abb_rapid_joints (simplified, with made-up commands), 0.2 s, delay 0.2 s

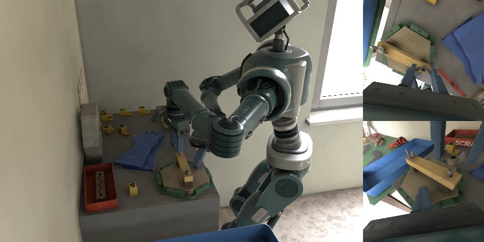R joints 63 -11 -99 99 -154 44 -134, 247 310 39, 13 83 -54, 99 -14 1, 0. L joints 78 84 -72 132 -86 96 -85, 315 323 110, 0 0 -100, 72 -69 0, 37. Torso joints 416. Base. Camera -42 1309 716, 29 -85 -44, -95 -32 -1
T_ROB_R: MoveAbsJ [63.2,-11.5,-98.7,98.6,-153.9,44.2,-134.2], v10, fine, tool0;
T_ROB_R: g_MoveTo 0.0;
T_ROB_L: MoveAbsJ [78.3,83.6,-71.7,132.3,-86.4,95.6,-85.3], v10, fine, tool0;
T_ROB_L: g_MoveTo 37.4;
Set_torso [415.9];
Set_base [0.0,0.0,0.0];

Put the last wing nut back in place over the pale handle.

T_ROB_R: MoveAbsJ [63.2,-11.7,-99.1,97.9,-153.3,44.3,-134.4], v30, fine, tool0;
T_ROB_L: MoveAbsJ [78.2,83.5,-71.7,132.6,-86.2,95.6,-85.0], v10, fine, tool0;
T_ROB_L: g_MoveTo 27.6;
